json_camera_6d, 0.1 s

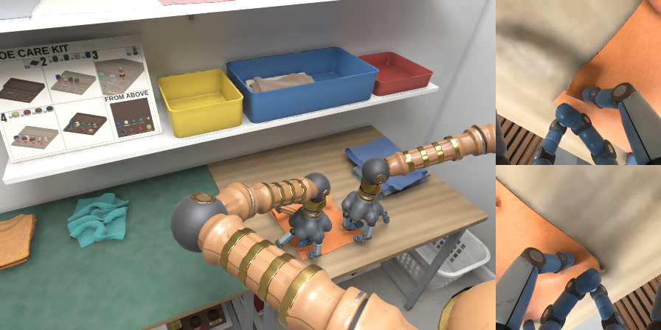R 373 238 1131, -4 78 62, 33 60 -73, 27, tips 0 -22 179, 139 0 161, 0 24 179, 22 0 137. L 199 280 1078, 3 77 64, -33 -59 73, 26, tips 0 22 179, 139 0 161, 0 -24 179, 22 0 137. Base. Camera 920, 1 -77 -64
{"right": {"position": [0.373, 0.238, 1.131], "rotation": [0.942, -0.179, 0.282, 0.332, 0.600, -0.728], "gripper": 0.027, "thumb": [0.000, -0.022, 0.179], "index": [0.139, 0.000, 0.161], "middle": [0.000, 0.024, 0.179], "ring": [0.022, 0.000, 0.137]}, "left": {"position": [0.199, 0.280, 1.078], "rotation": [-0.943, 0.231, -0.239, -0.331, -0.595, 0.732], "gripper": 0.026, "thumb": [0.000, 0.022, 0.179], "index": [0.139, 0.000, 0.161], "middle": [0.000, -0.024, 0.179], "ring": [0.022, 0.000, 0.137]}, "base": [0.000, 0.000, 0.000]}

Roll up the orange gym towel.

{"right": {"position": [0.374, 0.240, 1.132], "rotation": [0.942, -0.180, 0.282, 0.332, 0.600, -0.727], "gripper": 0.025, "thumb": [0.000, -0.023, 0.179], "index": [0.139, 0.000, 0.161], "middle": [0.000, 0.022, 0.179], "ring": [0.022, 0.000, 0.138]}, "left": {"position": [0.199, 0.281, 1.079], "rotation": [-0.943, 0.231, -0.239, -0.331, -0.595, 0.732], "gripper": 0.000, "thumb": [0.000, 0.006, 0.174], "index": [0.139, 0.000, 0.161], "middle": [0.000, -0.011, 0.175], "ring": [0.023, 0.000, 0.137]}, "base": [0.000, 0.000, 0.000]}
